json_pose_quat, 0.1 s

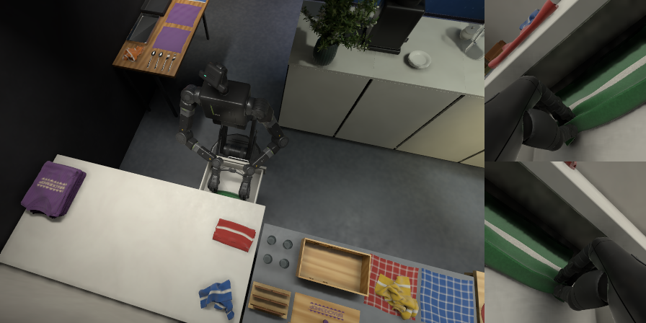R 463 12 690, 32 0 -95, 95 1 32, 0, tips 15 38 125, 22 51 126, 4 52 125, -12 47 122, -28 49 109. L 463 207 689, 32 1 -95, -95 0 -32, 3, tips 16 -35 125, 22 -53 126, 6 -53 127, -13 -47 122, -28 -49 109. Base. Camera 858 385 2453, -35 -13 -93, -26 97 -4
{"right": {"position": [0.463, 0.012, 0.690], "rotation": [0.116, 0.696, 0.700, 0.114], "gripper": 0.000, "thumb": [0.015, 0.038, 0.125], "index": [0.022, 0.051, 0.126], "middle": [0.004, 0.052, 0.125], "ring": [-0.012, 0.047, 0.122], "little": [-0.028, 0.049, 0.109]}, "left": {"position": [0.463, 0.207, 0.689], "rotation": [0.117, -0.697, 0.698, -0.113], "gripper": 0.003, "thumb": [0.016, -0.035, 0.125], "index": [0.022, -0.053, 0.126], "middle": [0.006, -0.053, 0.127], "ring": [-0.013, -0.047, 0.122], "little": [-0.028, -0.049, 0.109]}, "base": [0.000, 0.000, 0.000]}

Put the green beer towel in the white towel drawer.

{"right": {"position": [0.468, 0.012, 0.689], "rotation": [0.124, 0.694, 0.698, 0.122], "thumb": [0.019, 0.074, 0.107], "index": [0.018, 0.028, 0.115], "middle": [0.005, 0.042, 0.120]}, "left": {"position": [0.467, 0.207, 0.689], "rotation": [0.122, -0.697, 0.696, -0.121], "gripper": 0.000, "thumb": [0.020, -0.073, 0.106], "index": [0.019, -0.029, 0.115], "middle": [0.005, -0.041, 0.120], "ring": [-0.013, -0.047, 0.121], "little": [-0.028, -0.050, 0.109]}}
